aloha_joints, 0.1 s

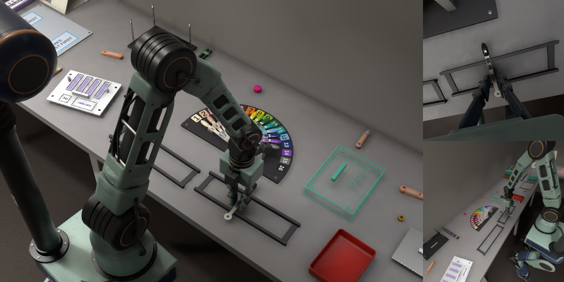R joints -2 21 -11 133 8 27 -23, 373 -49 30, 0 0 -100, 13 -99 0, 20. Torso joints 310. Base. Camera -277 -563 1238, 47 45 -76, 69 -72 0
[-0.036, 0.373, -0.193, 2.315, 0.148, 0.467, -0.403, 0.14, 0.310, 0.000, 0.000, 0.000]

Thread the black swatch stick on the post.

[-0.031, 0.371, -0.191, 2.317, 0.151, 0.465, -0.408, 0.01, 0.310, 0.000, 0.000, 0.000]
